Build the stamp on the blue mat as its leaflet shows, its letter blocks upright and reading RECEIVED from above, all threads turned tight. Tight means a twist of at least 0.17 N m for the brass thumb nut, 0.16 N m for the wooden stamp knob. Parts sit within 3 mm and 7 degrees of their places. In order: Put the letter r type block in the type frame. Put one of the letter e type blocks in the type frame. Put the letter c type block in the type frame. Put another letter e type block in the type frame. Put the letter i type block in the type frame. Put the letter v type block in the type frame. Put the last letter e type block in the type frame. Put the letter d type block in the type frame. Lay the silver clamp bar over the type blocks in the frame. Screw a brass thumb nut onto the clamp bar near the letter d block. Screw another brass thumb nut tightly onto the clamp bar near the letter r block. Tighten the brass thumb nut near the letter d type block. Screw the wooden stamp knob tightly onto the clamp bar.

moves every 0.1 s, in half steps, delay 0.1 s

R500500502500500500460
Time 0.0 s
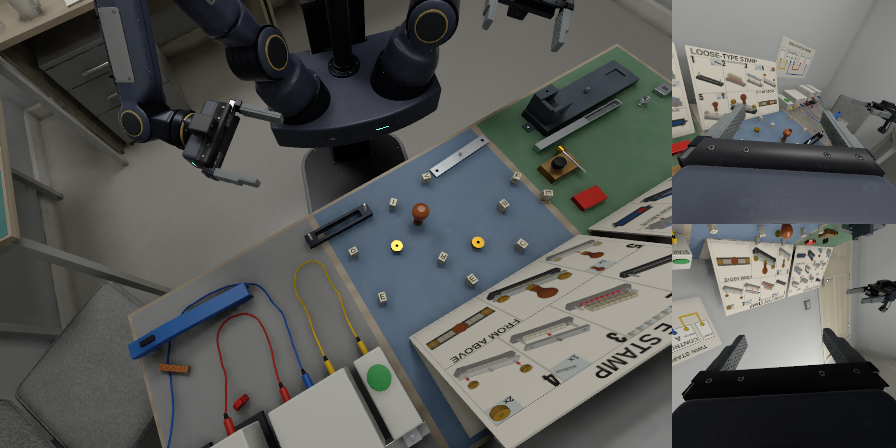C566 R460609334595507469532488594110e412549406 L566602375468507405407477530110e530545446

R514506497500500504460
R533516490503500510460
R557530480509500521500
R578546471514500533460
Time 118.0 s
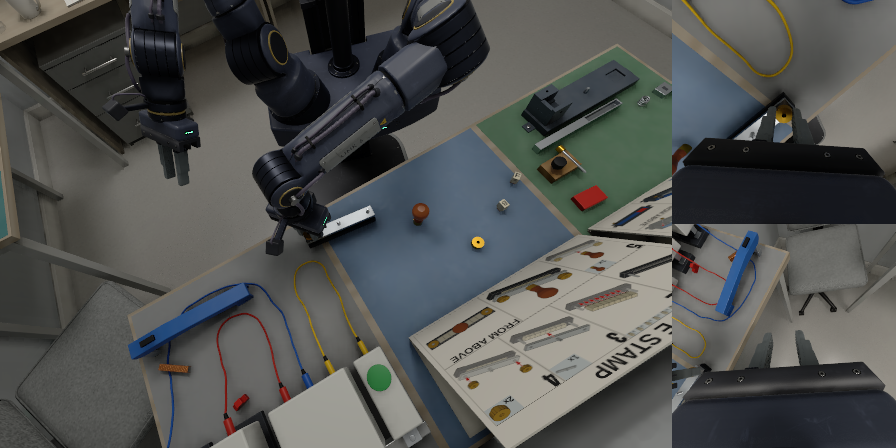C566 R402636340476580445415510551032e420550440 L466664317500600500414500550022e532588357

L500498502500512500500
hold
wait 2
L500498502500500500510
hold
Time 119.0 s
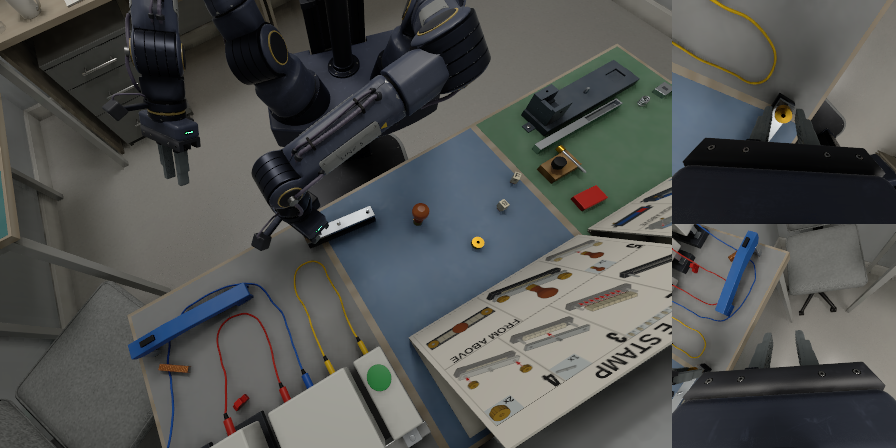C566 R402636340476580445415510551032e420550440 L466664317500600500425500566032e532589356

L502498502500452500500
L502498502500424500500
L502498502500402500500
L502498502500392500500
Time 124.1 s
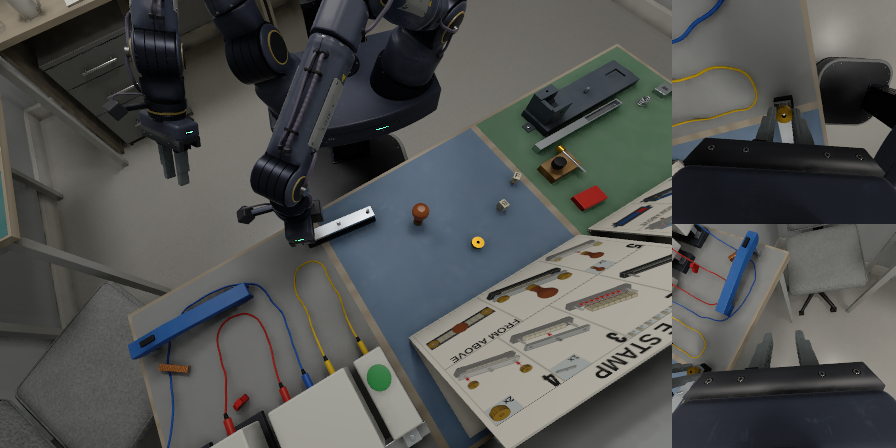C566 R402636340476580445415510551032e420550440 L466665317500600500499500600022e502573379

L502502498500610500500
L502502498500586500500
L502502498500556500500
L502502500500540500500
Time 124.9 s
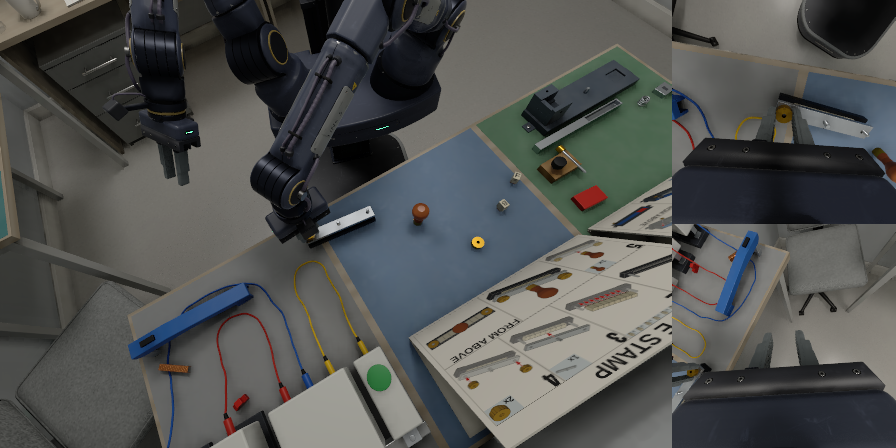C566 R402636340476580445415510551032e420550440 L466665317500600500586500551022e510574374

L500502500498540500500
L500502498500540500500
L500502498500538500500
L500502500500538500500
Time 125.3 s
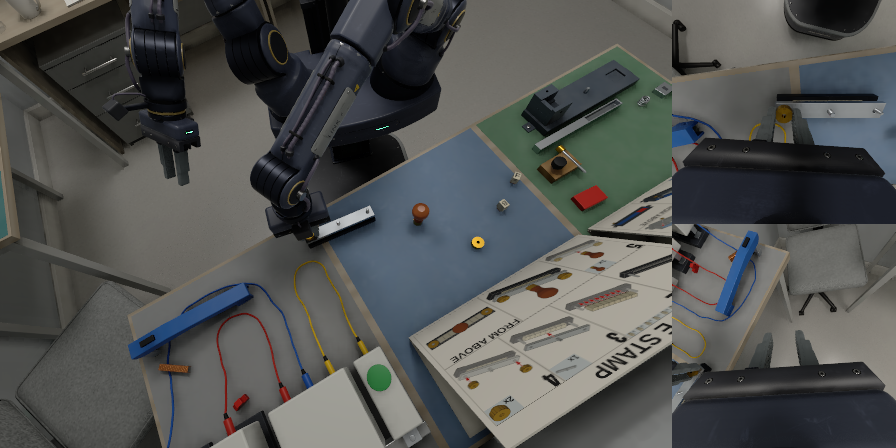C566 R402636340476580445415510551032e420550440 L466665317500600500597500524022e511574372

L500502500500542500500
L500502500500570500500
L500502500500598500500
L500502500500612502500
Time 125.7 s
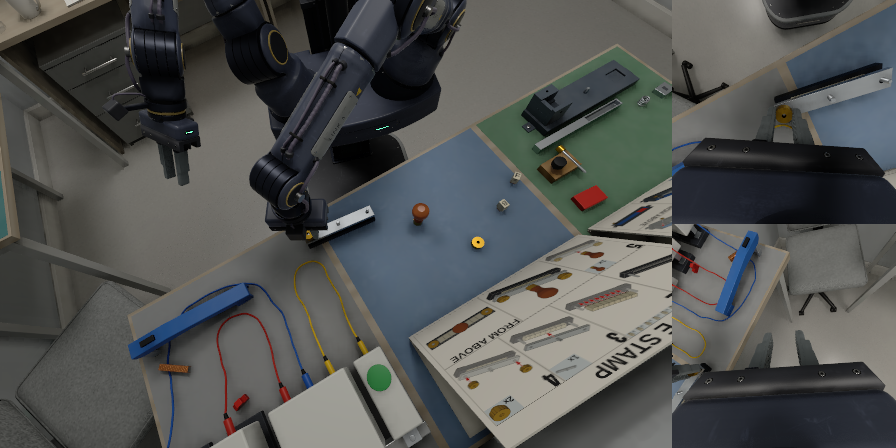C566 R402636340476580445415510551032e420550440 L466665317500600500599500486022e514575371

L498502500500616502500e531516478
L498502502498616500500
L498502502498616500500
L500502502500616500500
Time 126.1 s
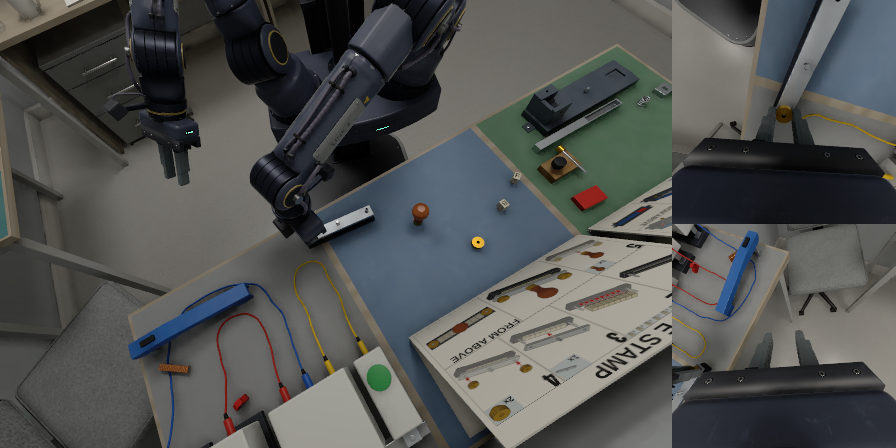C566 R402636340476580445415510551032e420550440 L466665317500600500555500417022e519578367

L500502504500614500500
L500502504500614500500
L500502504500614500500
L502502504500614500500
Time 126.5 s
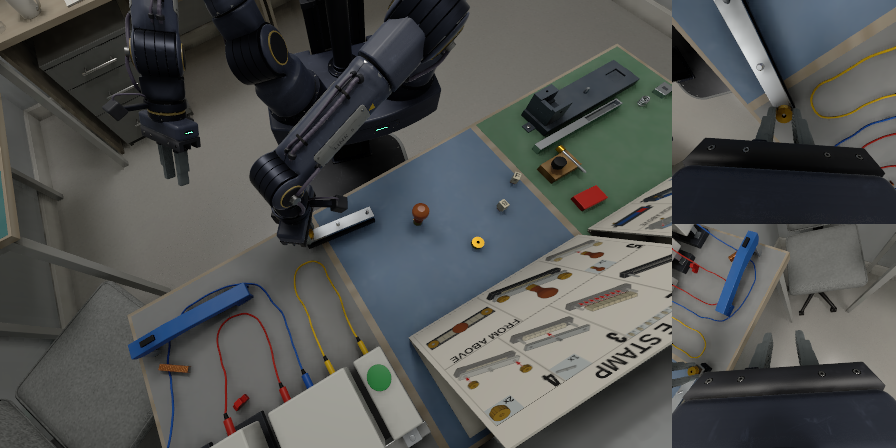C566 R402636340476580445415510551032e420550440 L465665317500600500473500404022e524581363

L502502506500616500500
L502502506500618500500
L502502506502616500500
L504502504502614500500
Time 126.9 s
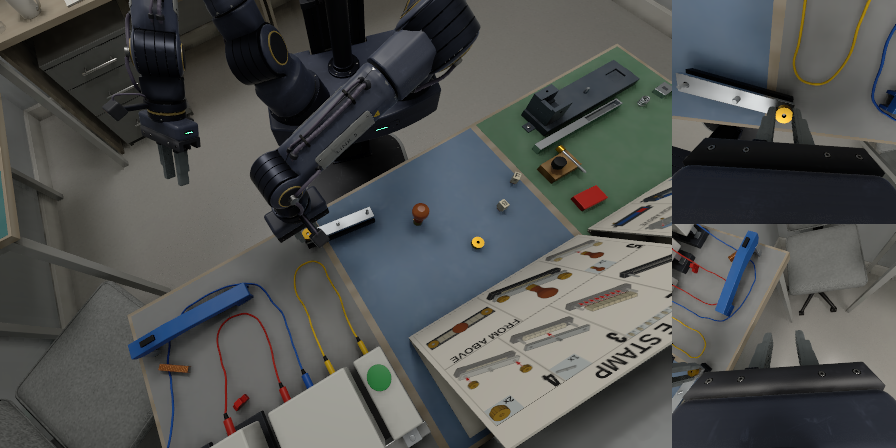C566 R402636340476580445415510551032e420550440 L465665317500600499410500457022e527584360

L504502504502616500500
L504502504500616500500
L504500502500604500500e517524485
L504500502500568500500
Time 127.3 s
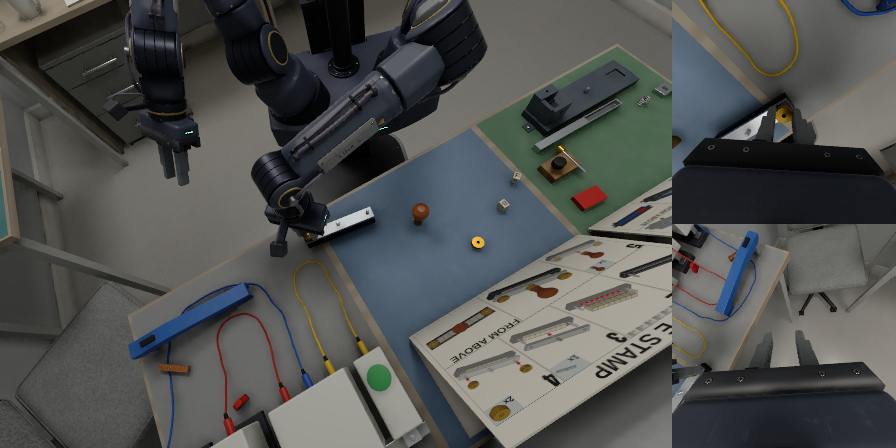C566 R402636340476580445415510551032e420550440 L466665317500600500408500540022e531587358

L504500502500524500500
hold
hold
L504500502500500500510
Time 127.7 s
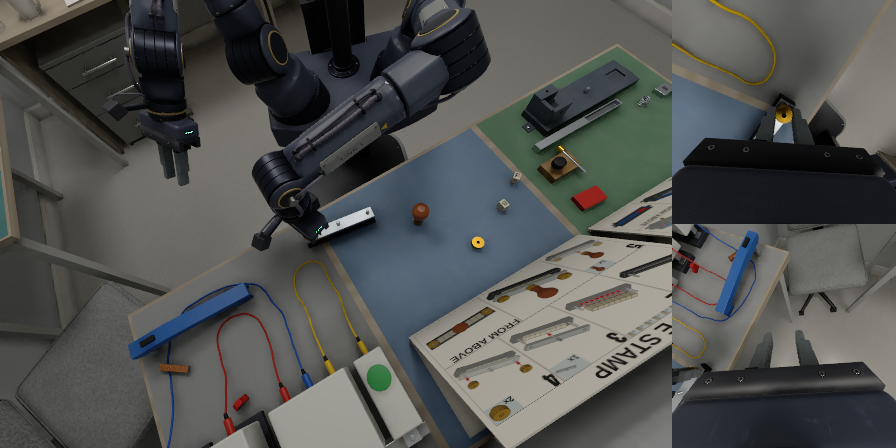C566 R402636340476580445415510551032e420550440 L466665317500600500425500566022e532590356

hold
hold
hold
L500498502500494500500
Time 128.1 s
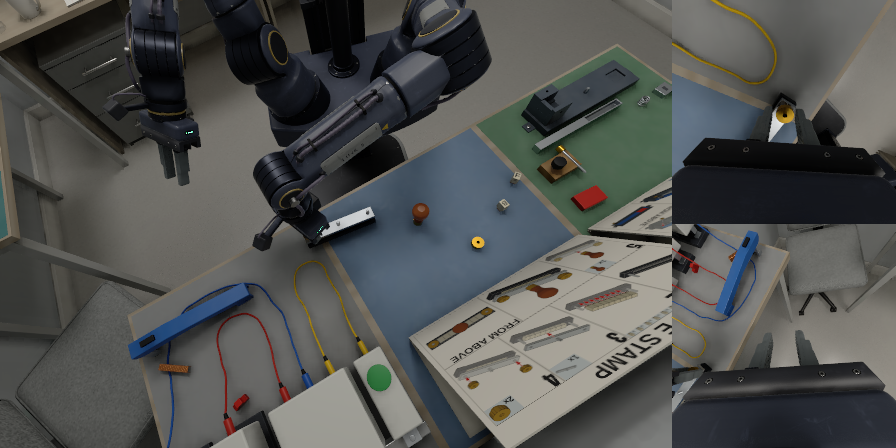C566 R402636340476580445415510551032e420550440 L466665317500600500425500566032e532590356

L500498502500476500500
L500498502500452500500
L500498502500426500500
L502498502500402500500
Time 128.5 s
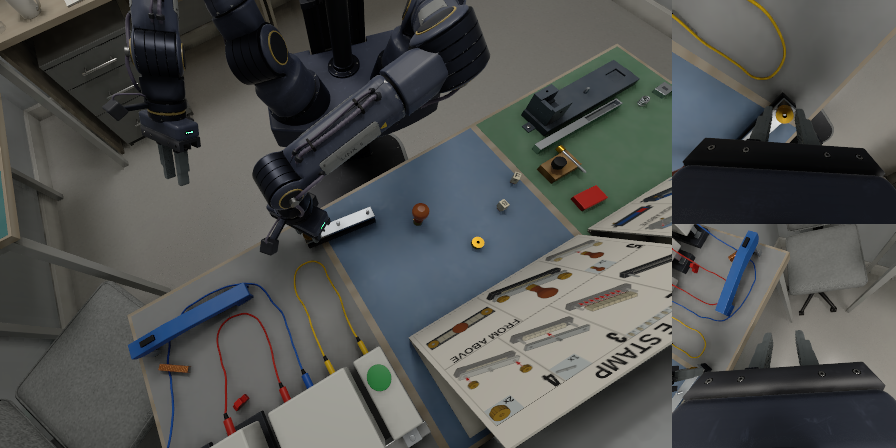C566 R402636340476580445415510551032e420550440 L466665317500600500410500545032e532589357

L502498502500394500500
L500498502498392500500
L500498502498392500500
L500498504500390500500
